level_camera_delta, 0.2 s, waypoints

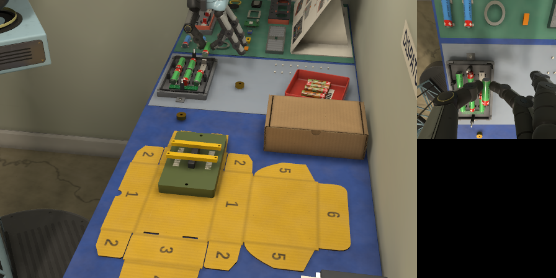R -3 702 1521, 1 100 0, 98 -1 -19, 11, tips 0 -18 175, 30 99 175, 0 15 177, -30 102 174. Base. Camera 1610, 0 57 82, 100 0 0

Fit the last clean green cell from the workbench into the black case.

R484515497500495501490t500519492i500500500m500473487r500505496 B501500500
